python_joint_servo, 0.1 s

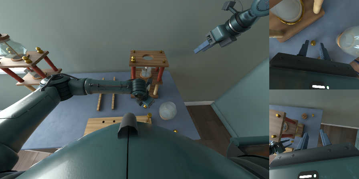R joints 104 71 -86 101 93 -77 11, 518 -347 324, 47 18 -86, 35 -94 0, 40. L joints 70 11 -94 101 55 -72 46, 394 -88 58, 22 -26 -94, -76 -65 0, 36. Torso joints 329. Base. Head -3 50. Camera 106 -4 532, 64 -3 -77, -5 -100 0
right.servo_j([1.821, 1.242, -1.494, 1.763, 1.620, -1.343, 0.185])
right.gripper.move(0.040)
left.servo_j([1.229, 0.184, -1.646, 1.768, 0.964, -1.249, 0.800])
left.gripper.move(0.036)
torso.move(0.329)
base.move(0.000, 0.000, 0.000)
head.move(-0.051, 0.873)

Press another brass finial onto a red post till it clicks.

left.servo_j([1.226, 0.184, -1.647, 1.765, 0.960, -1.247, 0.800])
